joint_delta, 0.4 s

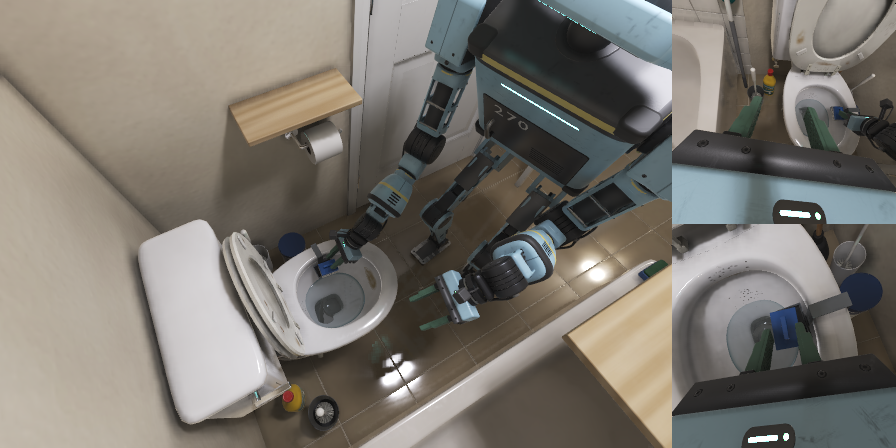R joints 39 -3 -7 57 148 34 48, 524 -231 417, 57 -20 -80, -33 -94 0, 32. L joints 28 -10 -6 116 9 -66 155, 520 111 701, 69 -33 -64, -43 -90 0, 60. Torso joints 339. Base. Camera 806 150 1505, -31 -39 -87, -77 64 -1

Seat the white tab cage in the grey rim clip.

R563494518369440440562500 B500500500
